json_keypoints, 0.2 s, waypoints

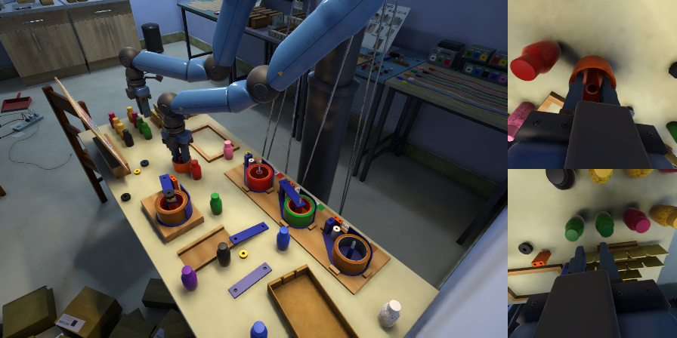R 400 -516 93, 0 0 -100, 5 -100 0, 25. L 399 -219 33, 0 0 -100, 50 -86 0, 29. Base. Camera 698 582 694, -47 -59 -66, -78 62 0
{"right": {"points": [399.5, -516.3, 213.0, 398.6, -494.0, 93.0, 401.0, -538.4, 93.0]}, "left": {"points": [399.6, -219.5, 153.2, 411.5, -240.5, 33.2, 387.1, -198.4, 33.3]}, "base": [0.0, 0.0, 0.000]}

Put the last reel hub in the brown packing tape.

{"right": {"points": [399.6, -516.4, 213.1, 398.6, -494.1, 93.1, 401.1, -538.5, 93.1]}, "left": {"points": [399.6, -219.5, 145.9, 411.7, -240.6, 25.9, 387.2, -198.5, 25.9]}, "base": [-0.1, 0.1, 0.000]}
